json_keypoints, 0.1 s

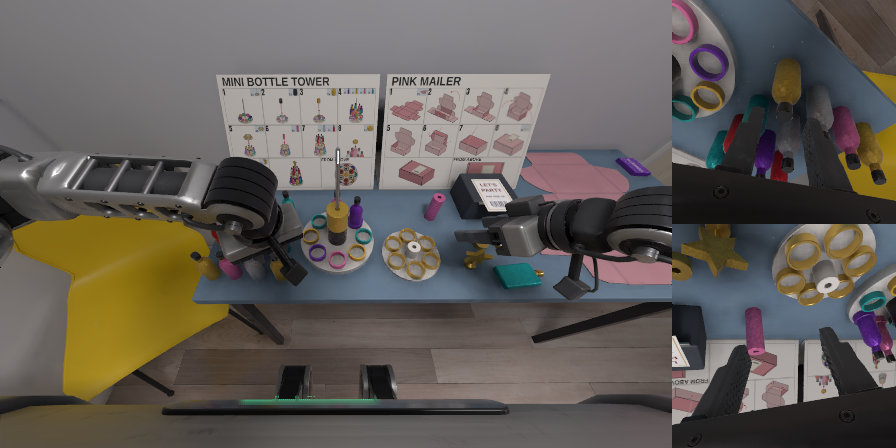R 365 -267 144, 55 28 -79, -45 89 0, 61. L 330 121 119, 23 11 -97, -46 89 0, 35. Base. Head 0 53. Camera 114 0 489, 61 0 -80, 0 -100 0
{"right": {"points": [299.3, -300.5, 238.8, 383.5, -303.3, 144.3, 347.0, -231.2, 144.2]}, "left": {"points": [302.3, 106.8, 234.8, 317.5, 144.9, 118.8, 342.4, 96.2, 118.9]}, "base": [0.0, 0.0, 0.000], "head": [-0.002, 0.919]}

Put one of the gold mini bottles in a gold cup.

{"right": {"points": [299.3, -300.6, 238.7, 383.5, -303.3, 144.3, 347.0, -231.2, 144.1]}, "left": {"points": [305.7, 108.4, 222.0, 320.8, 146.6, 105.9, 345.7, 97.9, 106.0]}}
